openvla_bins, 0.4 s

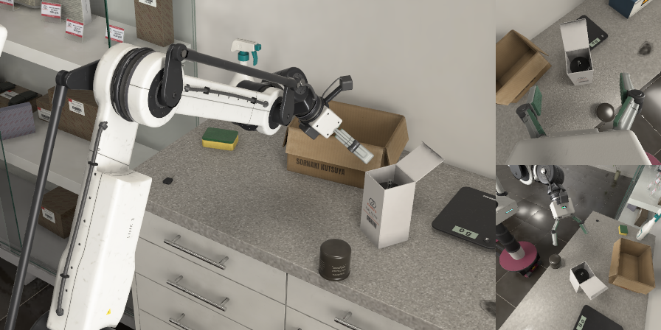R 235 -48 1833, 64 44 63, 41 50 -77, 126. Camera 1247, 0 -84 -54

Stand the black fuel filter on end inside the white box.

127 128 128 128 128 128 255
